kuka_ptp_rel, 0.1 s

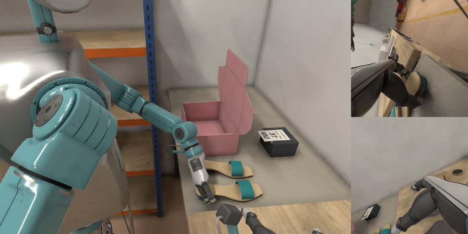R joints -49 30 62 133 88 -43 54, 314 -448 296, 65 65 -39, 67 -73 -11, 96, tips 15 -12 123, 21 106 124, 4 106 125. L joints 48 3 -78 75 61 -42 -61, 396 -149 29, 38 -20 -91, 40 92 -3, 62, tips 15 -10 125, 21 -86 126, 4 -89 125. Torso joints 388. Base. Camera 39 -568 664, 41 75 -52, 88 -48 0

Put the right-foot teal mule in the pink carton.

L: PTP_REL {A1 -0.12, A2 -0.24, A3 -0.06, A4 -0.77, A5 0.37, A6 0.36, A7 -0.67}
L: GRIP(63.6)
L: SET_thumb({thumb_x -0.4, thumb_y 9.9, thumb_z 0.8})
L: SET_index({index_x 0.0, index_y -6.0, index_z 0.3})
L: SET_middle({middle_x 0.0, middle_y -1.3, middle_z 0.5})
